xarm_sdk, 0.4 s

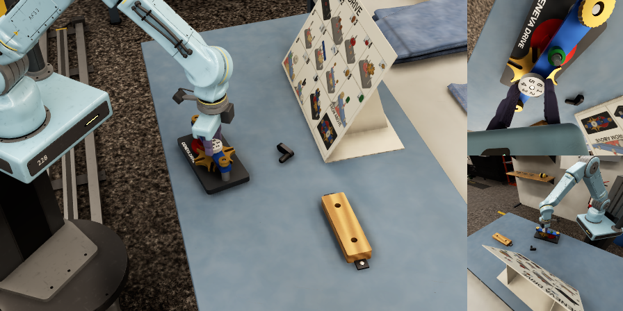R 592 139 77, 0 0 -100, -24 97 0, 41. Camera 1344 -786 1064, -46 60 -66, 83 56 -7
arm.set_servo_cartesian([592.4, 138.9, 77.4, 179.9, -0.2, -166.0])
arm.set_gripper_position(486)

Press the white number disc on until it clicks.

arm.set_servo_cartesian([592.2, 140.8, 87.2, 179.9, -0.2, -165.8])
arm.set_gripper_position(620)
